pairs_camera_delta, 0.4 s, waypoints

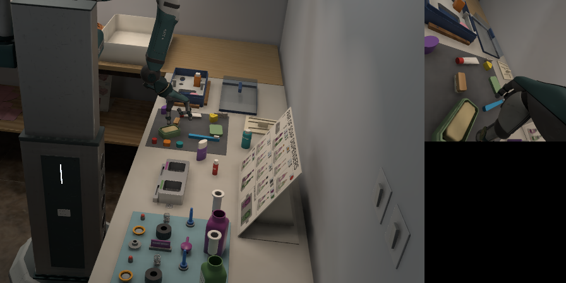R -130 -88 1987, 3 93 36, 88 -20 42, 53, tips 15 1 124, 15 93 126, 6 43 74. Base. Camera 1026, 10 -86 -51

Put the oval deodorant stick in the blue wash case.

position x=+102 y=+10 z=-44 rotation rx=+12.0 ry=+22.4 rz=+14.0 grip=-24 thumb thumb_x=+0 thumb_y=+17 thumb_z=+0 index index_x=+0 index_y=-18 index_z=+0 middle middle_x=+0 middle_y=+0 middle_z=-1 | base forward=+0 left=+0 turn_left=+0.0
